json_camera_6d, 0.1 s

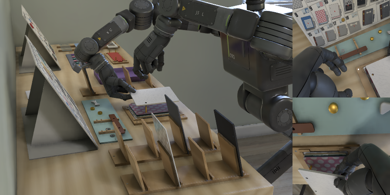R -49 -16 1465, 91 29 -31, -8 84 54, 0, tips 15 39 123, 23 51 125, 6 52 124, -11 43 56, -22 42 51. L 16 -81 1277, 18 71 68, 90 -39 17, 34, tips 15 -22 124, 24 -71 125, 6 -71 126, -10 -40 66, -21 -39 60. Base. Camera 531, 0 -94 -33
{"right": {"position": [-0.049, -0.016, 1.465], "rotation": [-0.416, 0.467, -0.781, -0.078, 0.837, 0.542], "gripper": 0.000, "thumb": [0.015, 0.039, 0.123], "index": [0.023, 0.051, 0.125], "middle": [0.006, 0.052, 0.124], "ring": [-0.011, 0.043, 0.056], "little": [-0.022, 0.042, 0.051]}, "left": {"position": [0.016, -0.081, 1.277], "rotation": [-0.388, -0.586, 0.711, 0.904, -0.394, 0.168], "gripper": 0.034, "thumb": [0.015, -0.022, 0.124], "index": [0.024, -0.071, 0.125], "middle": [0.006, -0.071, 0.126], "ring": [-0.010, -0.040, 0.066], "little": [-0.021, -0.039, 0.060]}, "base": [0.000, 0.000, 0.000]}

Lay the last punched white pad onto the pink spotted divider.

{"right": {"position": [-0.048, -0.011, 1.468], "rotation": [-0.416, 0.467, -0.781, -0.077, 0.837, 0.541], "gripper": 0.000, "thumb": [0.020, 0.074, 0.104], "index": [0.018, 0.031, 0.114], "middle": [0.005, 0.036, 0.114], "ring": [-0.011, 0.044, 0.055], "little": [-0.021, 0.041, 0.051]}, "left": {"position": [0.016, -0.081, 1.277], "rotation": [-0.388, -0.587, 0.711, 0.904, -0.394, 0.168], "gripper": 0.034, "thumb": [0.015, -0.022, 0.124], "index": [0.024, -0.071, 0.125], "middle": [0.006, -0.071, 0.126], "ring": [-0.010, -0.041, 0.066], "little": [-0.021, -0.039, 0.060]}, "base": [0.000, 0.000, 0.000]}
